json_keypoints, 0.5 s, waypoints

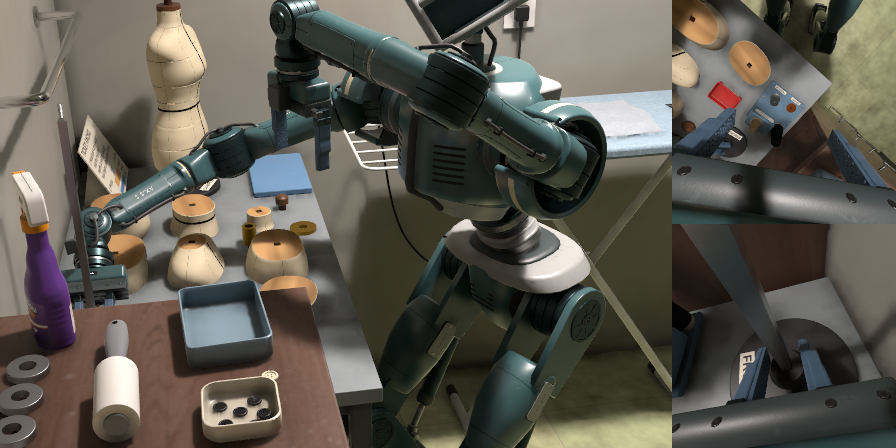R 665 -209 48, 35 73 -58, 90 -44 0, 35. L 351 -34 358, 0 0 -100, 0 100 0, 110. Base. Camera 1068 1133 872, -50 -75 -42, -82 57 -3
{"right": {"points": [623.0, -296.8, 118.2, 640.5, -197.1, 48.1, 690.2, -221.1, 48.0]}, "left": {"points": [350.6, -34.4, 478.1, 350.7, 30.5, 358.0, 350.7, -99.5, 358.1]}, "base": [0.0, 0.0, 0.000]}

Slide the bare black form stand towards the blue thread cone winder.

{"right": {"points": [622.2, -296.6, 119.2, 655.8, -205.1, 48.6, 673.8, -213.8, 48.6]}, "left": {"points": [350.8, -34.3, 478.0, 350.7, 30.6, 358.0, 350.8, -99.4, 358.1]}, "base": [0.1, -0.4, 0.000]}
